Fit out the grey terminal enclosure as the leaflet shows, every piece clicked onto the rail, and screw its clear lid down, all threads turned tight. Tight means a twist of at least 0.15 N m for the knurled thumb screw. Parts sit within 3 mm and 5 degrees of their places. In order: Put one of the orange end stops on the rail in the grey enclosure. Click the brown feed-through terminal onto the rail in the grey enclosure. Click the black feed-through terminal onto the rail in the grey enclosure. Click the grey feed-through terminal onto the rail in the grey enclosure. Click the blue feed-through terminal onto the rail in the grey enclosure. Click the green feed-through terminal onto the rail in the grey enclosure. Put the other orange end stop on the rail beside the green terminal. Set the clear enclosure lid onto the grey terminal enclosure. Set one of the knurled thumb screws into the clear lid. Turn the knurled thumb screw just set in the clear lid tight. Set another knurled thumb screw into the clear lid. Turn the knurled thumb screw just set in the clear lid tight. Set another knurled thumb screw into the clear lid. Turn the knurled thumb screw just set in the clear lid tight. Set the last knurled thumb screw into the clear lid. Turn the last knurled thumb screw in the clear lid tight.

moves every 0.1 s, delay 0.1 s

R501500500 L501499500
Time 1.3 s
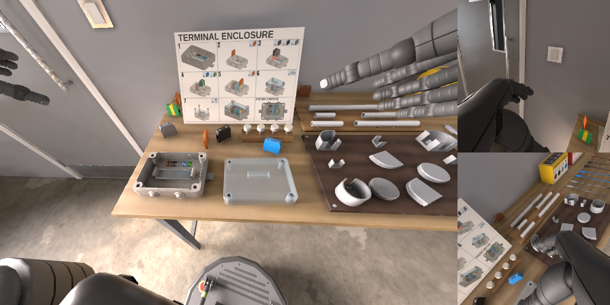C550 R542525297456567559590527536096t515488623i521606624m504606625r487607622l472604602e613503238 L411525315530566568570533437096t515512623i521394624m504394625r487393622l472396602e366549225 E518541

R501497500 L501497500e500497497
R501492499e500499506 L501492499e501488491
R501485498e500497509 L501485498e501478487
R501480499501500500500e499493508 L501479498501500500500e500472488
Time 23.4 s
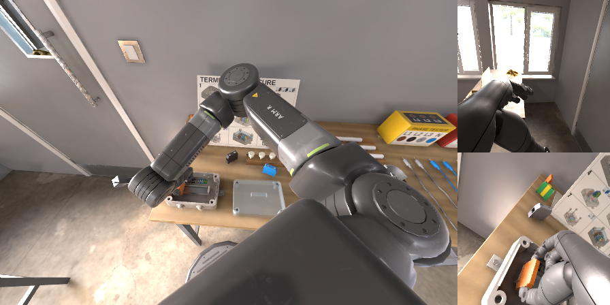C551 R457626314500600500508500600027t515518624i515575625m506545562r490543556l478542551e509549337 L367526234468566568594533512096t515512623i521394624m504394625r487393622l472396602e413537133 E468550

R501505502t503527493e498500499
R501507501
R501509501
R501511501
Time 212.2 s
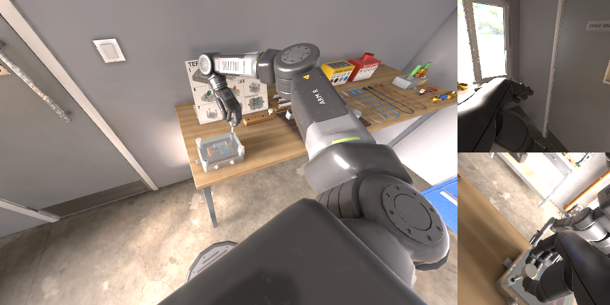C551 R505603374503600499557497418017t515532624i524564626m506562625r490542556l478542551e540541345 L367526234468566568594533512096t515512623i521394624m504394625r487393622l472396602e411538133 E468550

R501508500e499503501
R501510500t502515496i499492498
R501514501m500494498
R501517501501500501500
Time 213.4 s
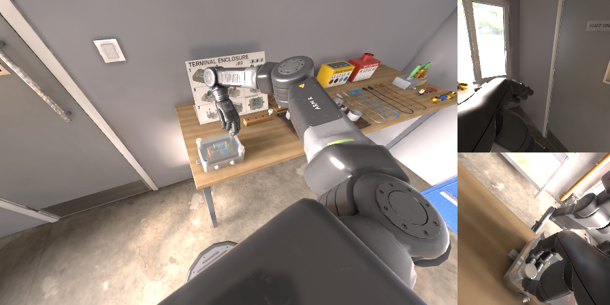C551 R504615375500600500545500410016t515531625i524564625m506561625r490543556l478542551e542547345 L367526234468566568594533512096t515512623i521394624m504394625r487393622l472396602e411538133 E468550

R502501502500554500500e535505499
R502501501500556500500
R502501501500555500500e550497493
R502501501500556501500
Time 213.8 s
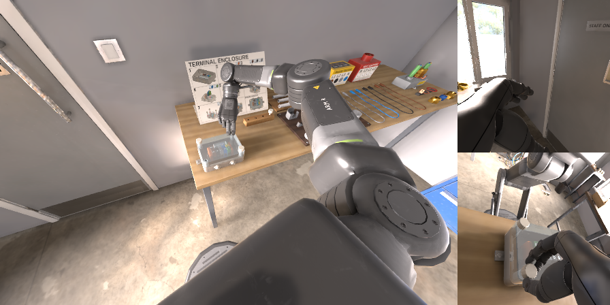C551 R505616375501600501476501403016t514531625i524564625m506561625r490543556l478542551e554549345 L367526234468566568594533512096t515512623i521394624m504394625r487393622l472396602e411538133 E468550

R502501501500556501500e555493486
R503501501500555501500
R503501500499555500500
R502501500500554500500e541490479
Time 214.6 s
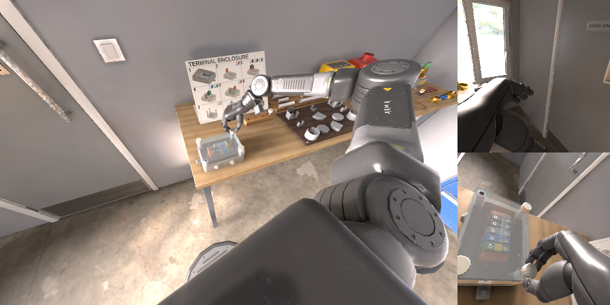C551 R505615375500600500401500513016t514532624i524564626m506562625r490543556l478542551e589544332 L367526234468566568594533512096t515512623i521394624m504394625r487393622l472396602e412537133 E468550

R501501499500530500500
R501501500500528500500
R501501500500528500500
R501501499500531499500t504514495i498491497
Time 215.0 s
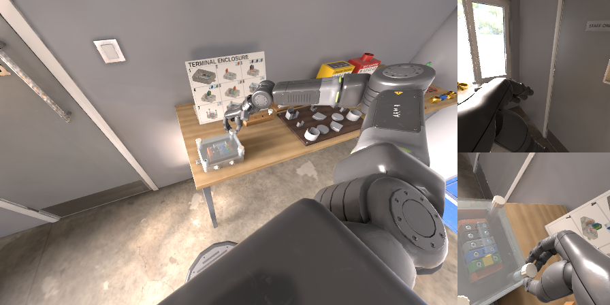C551 R506616375500600500416500554016t514532624i524565626m506562625r490543556l478542551e593545330 L367526234468566568594533512096t515512623i521394624m504394625r487393622l472396602e412537133 E468550

R501501499500535499500
R501501499499539499500
R500500499499545500500t502513496i498490497
R500500499500550500500e466496519
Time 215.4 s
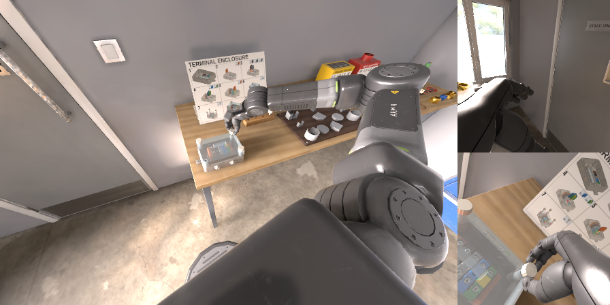C551 R506616375500600500450500587016t516532624i524566625m506562625r490543556l478542551e591545331 L367526234468566568594533512096t515512623i521394624m504394625r487393622l472396602e412537133 E468550

R499500499500553499500
R499500500500555499500
R499500500500555499500e449499519
R499500499500551499500e451496515
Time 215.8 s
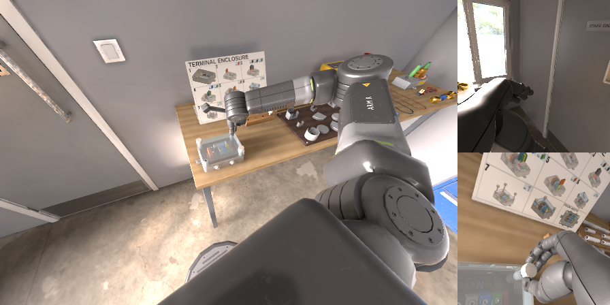C551 R506616374499600500521500598016t516532624i524565625m506561625r490543556l478542551e576544339 L367526234468566568594533512096t515512623i521394624m504394625r487393622l472396602e412537133 E468550

R500500500500533499500 Le499501501
Re486497503
Le498503502
hold
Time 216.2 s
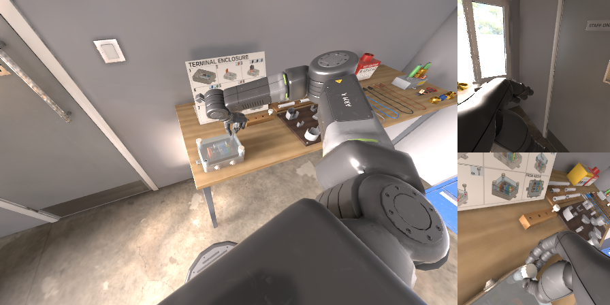C551 R506616374500600500565500576016t515531624i524565625m506561625r490543556l478542551e563543343 L367527234468566567594533512096t515512623i521394624m504394625r487393622l472396602e412537133 E468550

R501500500
hold
R501499501t500507498i499495499m500498499
R501498503500498500500t499500500i500499500m500499500
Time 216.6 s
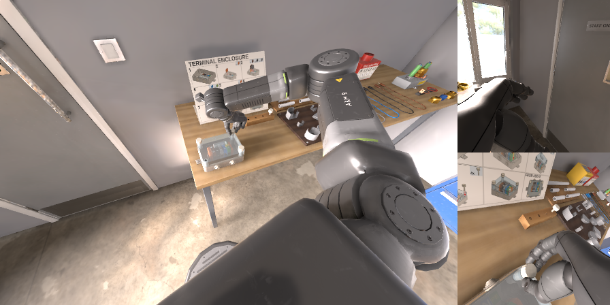C551 R505616374500600500565500576016t516531624i524565625m506561625r490543556l478542551e563543343 L367526234468566568594533512096t515512623i521394624m504394625r487393622l472396602e412537133 E468550

R501497503500493500500t500499500i500501500m500501500e506494498
R501498503500485500500t500499500i500502500m500502500
R500498502500473500500t500499500i500503500m500503500
R500500502499459501500i500504500m500503500
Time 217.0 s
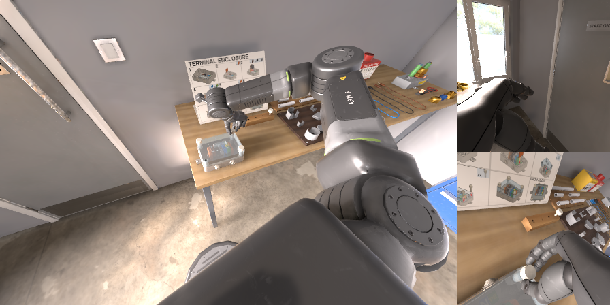C551 R506615374500600500557500582021t515528625i524566625m506562625r490543556l478542551e565541343 L367526234468566568594533512096t515512623i521394624m504394625r487393622l472396602e412537133 E468550

R501500502499450501500t500498499m500504500e544501484
R501500501500447501500t500497499i500501500
R500499500500447501500
R499500500500448501500m500502500r500498502l500499502e534505481
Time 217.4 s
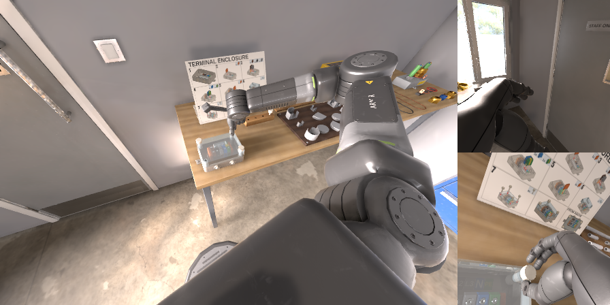C551 R505615375500600499496501600027t515526624i524569625m506566625r490543556l478542551e581542337 L367526234468566568594533512096t515512623i521394624m504394625r487393622l472396602e412537133 E468550

R499499501500452501500r500497504l500499503
R499500501500458501500r500498506l501498506
R499500502500464501500l500499503
R499500502500466501500r500500503
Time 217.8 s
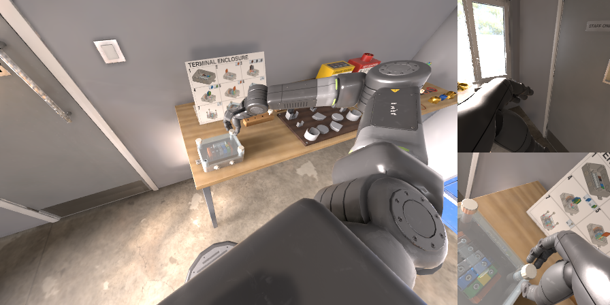C551 R505616375501600499434501575029t515525624i524569625m506568625r490540560l478541554e591544331 L367526234468566568594533512096t515512623i521394624m504394625r487393622l472396602e411537133 E468550

R499499502500466500500r500500502l500500502
R499499501500466500500t500500501r500500502
R499500500500466500500r500500502
R499500500500464501500r500500502l500500502
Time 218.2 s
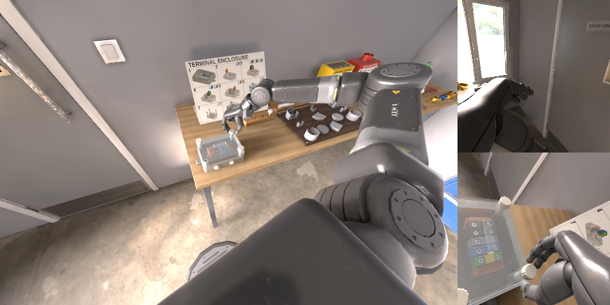C551 R505616375501600500407501536029t515524624i524569625m506568625r490540563l478540557e592545331 L367526234468566568594533512096t515512623i521394624m504394625r487393622l472396602e411537133 E468550

R499500500500460501500r500500502
R498499500500456501500
R498499500500452500500l501499501e467507518
R499500500500448500500
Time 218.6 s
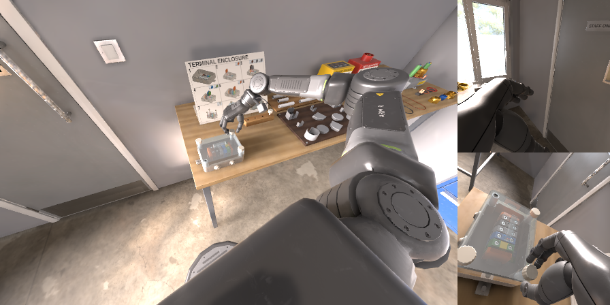C551 R505616375500600500402500482029t515525625i524569625m506568625r490540566l478540559e585549335 L367526234468566568594533512096t515512623i521394624m504394625r487393622l472396602e411537133 E468550

R499500500500446500500e450503521
R499499500500446500500
R500500500500445500500
R500501500500445499500e449502509
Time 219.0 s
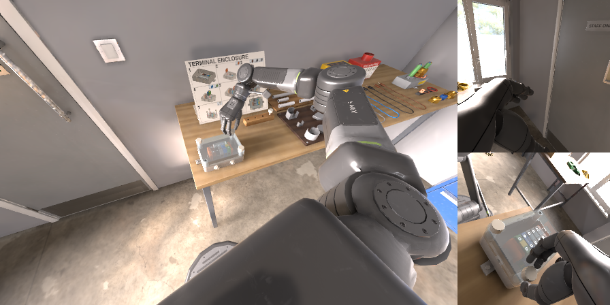C551 R505615374499600500440500420029t515525625i524569625m506568625r490540566l479539560e567550342 L367526234468566568594533512096t515512623i521394624m504394625r487393622l472396602e411537133 E468550

R500500500500446499500
R501499501501446499500e460495503
R502500500501446499500
R502499501501451499500
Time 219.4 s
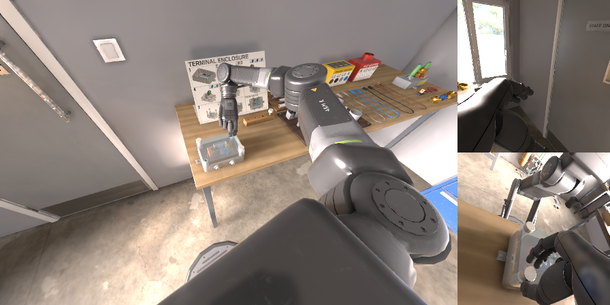C551 R505615374499600499512499401029t515525625i524569625m506568625r490540566l479539560e549551345 L367526234468566568594533512096t515512623i521394624m504394625r487393622l472396602e412537133 E468550

R501499501501470499500
R501499501501488499500
hold
R501500501500500500500
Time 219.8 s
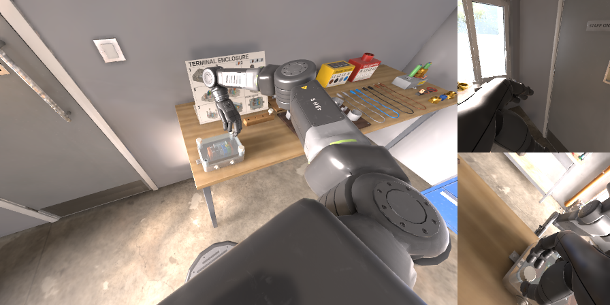C551 R505615374500600500556500417029t515525625i524569625m506568625r490540566l479539560e544549346 L367526234468566568594533512096t515512623i521394624m504394625r487393622l472396602e412537133 E468550

Rt500502500i500499500
R500500501500501500500t500506500i500495500m500495500
R500500501500502500500t500506500
R501500500500502500500t500501500i500495500m500495500
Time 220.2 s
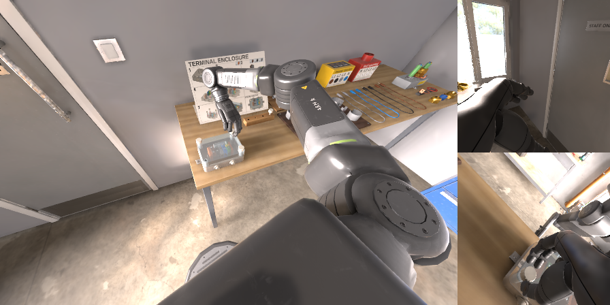C551 R505615374500600500556500417026t515526625i524567625m506567625r490540566l479539560e543549345 L367526234468566568594533512096t515512623i521394624m504394625r487393622l472396602e412537133 E468550

R501500500500502500500t500500499i500495500m500495500
R501500500500502500500i500495500m501495500
R501500500500503500500i500494500m501495500
R500500500500508500500t500505499i499498499m500499499
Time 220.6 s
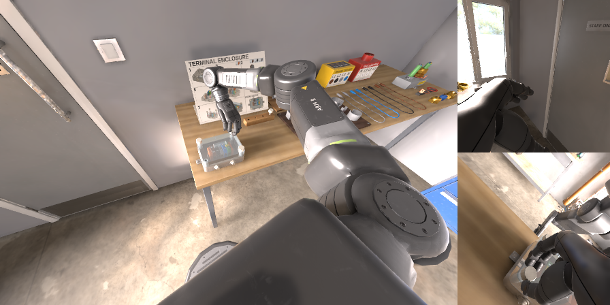C551 R505615374500600500553500415020t515526625i524562626m506561626r490540566l479539560e544550345 L367526234468566568594533512096t515512623i521394624m504394625r487393622l472396602e412537133 E468550

R500500501500517500500t501512498i499497498m499498498r500500498l500500498e503498500
R500500502500531500500t502517496i498495498m499496497r500500497
R500500502500545500500t502517496i499494498m500495498l501500497
R501500500500554500500t503515496i499492498m500493498r500500497
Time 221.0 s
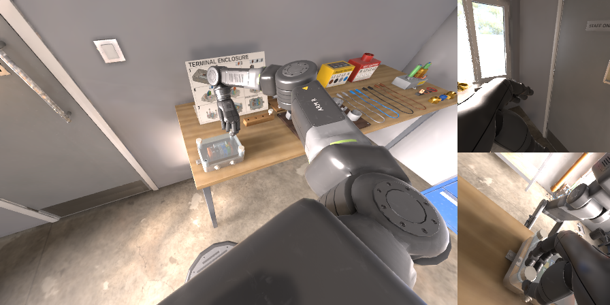C551 R505616374500600500531500405018t514528624i524561625m506561625r490540564l479539558e545550345 L367526234468566568594533512096t515512623i521394624m504394625r487393622l472396602e412537133 E468550

R501500500500557500500r500500497l501501497e547501494
R501500500500557500500
R501500501500557500500r500500497l500500498e554494487
R501500501500558501500t504515496l500500498
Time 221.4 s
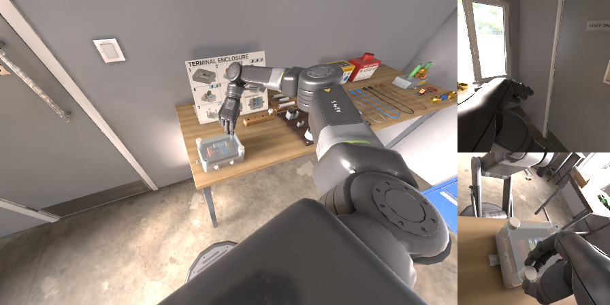C551 R505615374501600500454500411017t514529624i525561626m506560625r490540561l479540555e562551344 L367526234468566568594533512096t515512623i521394624m504394625r487393622l472396602e412537133 E468550

R502500500501558500500i498492497m500494497r500501497l500500498
R502500500501555500500
R502500500500551500500l500501498e538491480 Le501500500
R501500500500547500500r499501498
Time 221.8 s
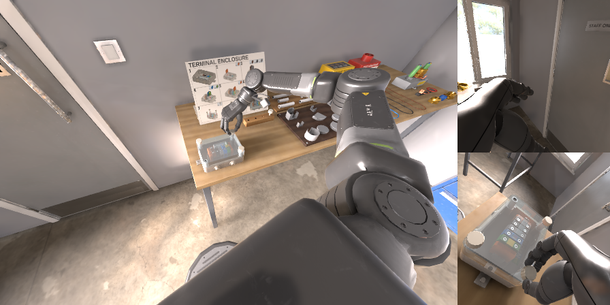C551 R505616375501600500404501472017t514529624i524561625m506561625r490541558l479540553e583550336 L367527234468566568594533512096t515512623i521394624m504394625r487393622l472396602e412537133 E468550

R501500500501541500500
R501500499501536500500
R501500499501532500500t504514496m499493497r500502499l500501499
R501500499500531500500
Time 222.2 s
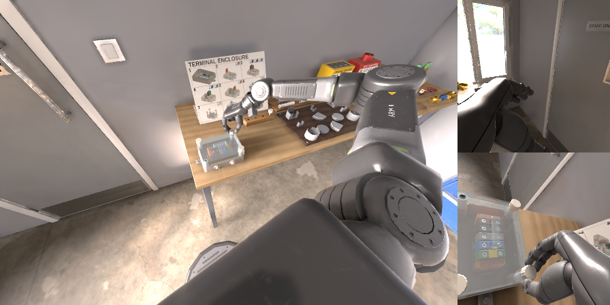C551 R505615375500600499405500532017t514529624i524562626m506561625r490542556l478541551e592545331 L367526234468566568594533512096t515512623i521394624m504394625r487393622l472396602e412537133 E468550

R501500499500532499500
R500500499501534499500e499507502
R500500500501537499500
R501500500501543499500
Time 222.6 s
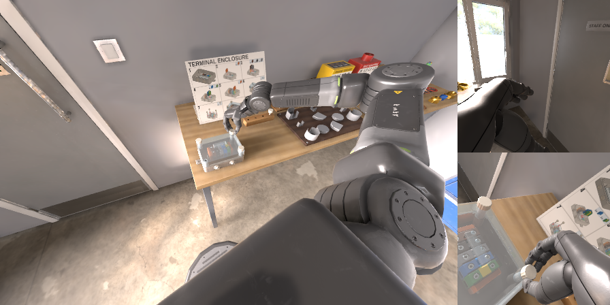C551 R505616375500600499429501570017t515530624i524562626m505561625r490543556l478542551e593545330 L367526234468566568594533512096t515512623i521394624m504394625r487393622l472396602e412537133 E468550

R500500500500549499500
R500500500500553499500t503513497i498489497
R500500500501556499500e456497522
R500500500501558498500
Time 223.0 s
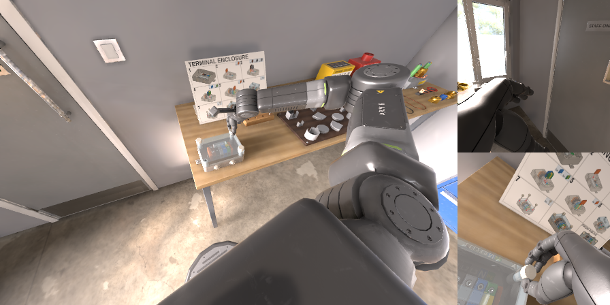C551 R505616375499600499488501599016t516530624i525562626m505560625r490543556l478542551e584547336 L367526234468566568594533512096t515512623i521394624m504394625r487393622l472396602e412537133 E468550

R500500500500558498500e446497520
R500500500500545498500
R500500500500523498500
R500500500500507499500
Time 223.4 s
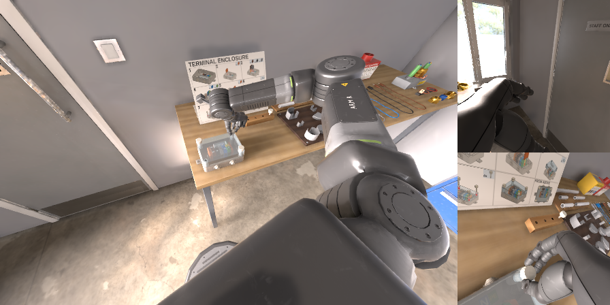C551 R506616375499600500560501580016t516529625i525561626m505559624r490543556l478542551e566546343 L367526234468566568594533512096t515512623i521394624m504394625r487393622l472396602e412537133 E468550

Rt503515496m501495499
hold
Rt502511497i498493498m500497499
R500500501500498500500t500504499i499497499m499499499
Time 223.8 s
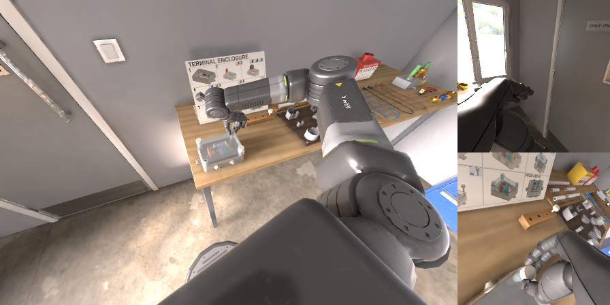C551 R505616374500600500565500576017t516529625i525562626m506559625r490543556l478542551e564546343 L367526234468566568594533512096t515512623i521394624m504394625r487393622l472396602e412537133 E468550

R500500501500496500500t500499500i500501500m499500499
R500500501500489500500t500499500i500501500m500501499e508496499
R500500501500480500500t500498500i500502500m500502500
R500500501500466500500t500498500i500502500m500503500
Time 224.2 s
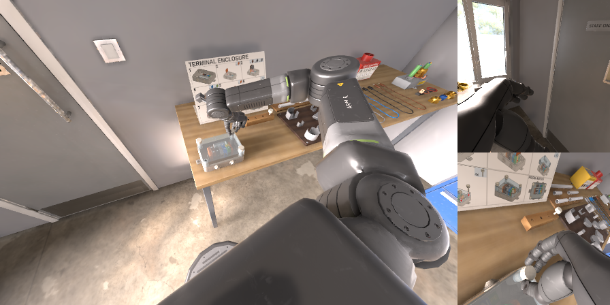C551 R506616375500600500559500581019t516527625i525563626m505560625r490543556l478542551e565546343 L367526234468566568594533512096t515512623i521394624m504394625r487393622l472396602e412537133 E468550

R500500501499455500500t500495499i500506499m500507500r500499501l500499501e540498486
R500499501499448501500t500497499m500507500r500499502
R500499501500447501500t499499500i499504500r500498506l500499504
R500500501500449501500i499501500m501502500r500499504l501497505e539501479
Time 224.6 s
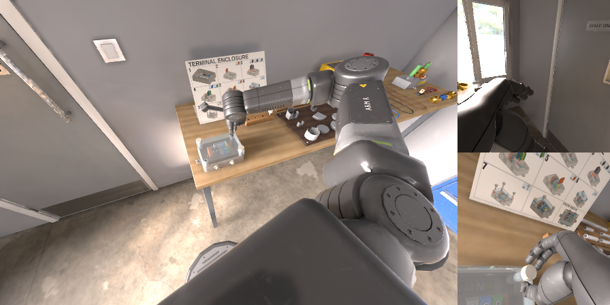C551 R505616375500600499505501600029t516524624i525568625m505567625r490542557l478541551e579545338 L367526234468566568594533512096t515512623i521394624m504394625r487393622l472396602e412537133 E468550

R500500501500451501500r500498507l501499506
R499499502500455501500t500501500r500499505
R499500502500460501500m500500501r500499504l500501503
R500500502500463501500r500500502l500500502
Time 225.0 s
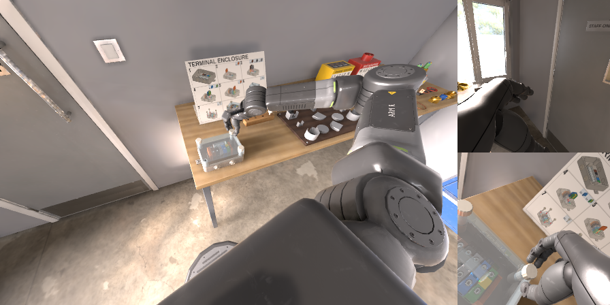C551 R505616375501600500439501579030t515524625i524569625m506569625r490540564l479539557e591546331 L367526234468566568594533512096t515512623i521394624m504394625r487393622l472396602e412537133 E468550

R500500501500465500500
R499499501500466500500
R499499501500465500500
R499499501500463501500
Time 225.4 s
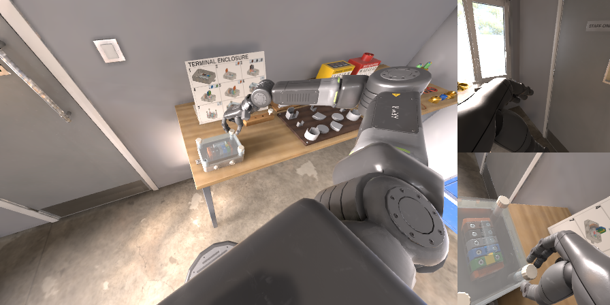C551 R505616375501600500408501540029t515525624i524569625m506569626r490540566l478539559e592546330 L367526234468566568594533512096t515512623i521394624m504394625r487393622l472396602e412537133 E468550

R499500500500460501500
R498500500500456500500
R498500500500451500500
R498500500500448500500e459505520
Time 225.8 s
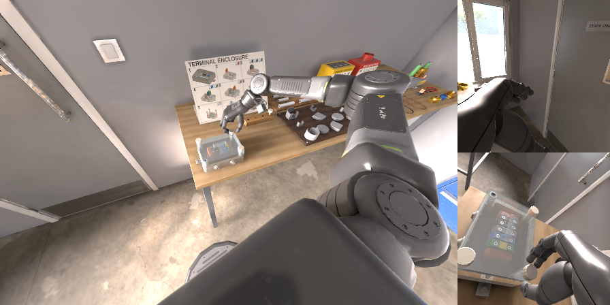C551 R505616375500600500401500485029t515525624i524569625m506569626r490540566l478539559e586550335 L367526234468566568594533512096t515512623i521394624m504394625r487393622l472396602e412537133 E468550

R499500500500447500500
R499499500500446500500
R500500500500446500500e449503514
R500500500500446499500
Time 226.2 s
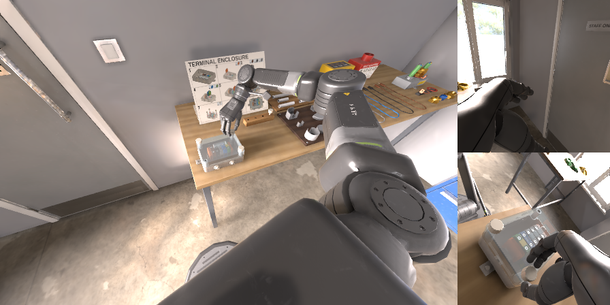C551 R505616374499600500437500422029t515525624i524569625m506569626r490540566l478539559e569553342 L367526234468566568594533512096t515512623i521394624m504394625r487393622l472396602e412537133 E468550

R501500500500446499500e452498507
R501500500500446499500
R501499501501446499500
R502500501501448499500e477493500
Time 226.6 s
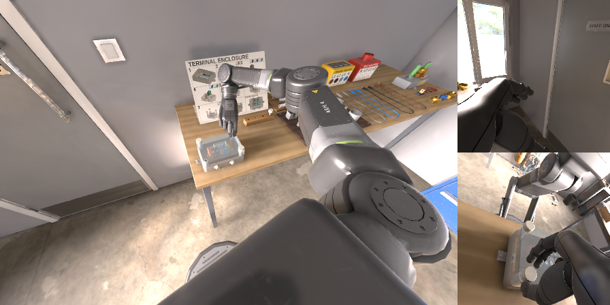C551 R505616374499600499509499400029t515525624i524569625m506569626r490540566l478539559e550552345 L367526234468566568594533512096t515512623i521394624m504394625r487393622l472396602e412537133 E468550

R502499501501465499500
hold
hold
R501501501500500500500
